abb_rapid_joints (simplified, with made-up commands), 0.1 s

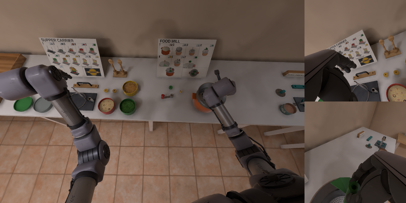R joints -2 32 109 -10 -97 110, 426 -538 240, 36 -9 -93, -19 -98 2, 16, tips 16 30 124, 22 62 125, 5 62 126, -12 43 56, -28 40 51. L joints 42 -6 102 -7 -106 -1, 601 236 412, 0 0 -100, -100 0 0, 96, tips 15 12 123, 26 -105 124, 5 -106 125, -16 -106 122, -40 -102 103. Torso joints 731. Base. Camera 215 -20 880, 38 -14 -92, -35 -94 0
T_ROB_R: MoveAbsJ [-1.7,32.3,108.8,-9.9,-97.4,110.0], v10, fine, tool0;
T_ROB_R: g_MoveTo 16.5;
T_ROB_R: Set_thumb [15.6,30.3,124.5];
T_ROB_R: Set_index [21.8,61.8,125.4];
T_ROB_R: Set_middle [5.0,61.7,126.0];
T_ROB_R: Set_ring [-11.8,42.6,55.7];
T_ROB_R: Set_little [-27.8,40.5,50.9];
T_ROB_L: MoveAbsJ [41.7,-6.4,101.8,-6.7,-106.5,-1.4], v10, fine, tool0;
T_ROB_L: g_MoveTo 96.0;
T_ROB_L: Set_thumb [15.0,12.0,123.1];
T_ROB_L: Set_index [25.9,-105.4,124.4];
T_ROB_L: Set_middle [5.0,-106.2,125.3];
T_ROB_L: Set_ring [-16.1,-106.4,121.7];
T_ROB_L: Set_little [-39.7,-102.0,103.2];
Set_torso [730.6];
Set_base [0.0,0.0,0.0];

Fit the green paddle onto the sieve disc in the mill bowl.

T_ROB_R: MoveAbsJ [-1.8,32.3,108.8,-9.9,-97.4,110.1], v10, fine, tool0;
T_ROB_R: g_MoveTo 1.5;
T_ROB_R: Set_thumb [16.8,40.1,121.7];
T_ROB_R: Set_index [21.7,57.6,124.3];
T_ROB_R: Set_middle [5.0,55.6,123.8];
T_ROB_R: Set_ring [-11.7,42.6,55.4];
T_ROB_R: Set_little [-27.6,40.5,50.8];
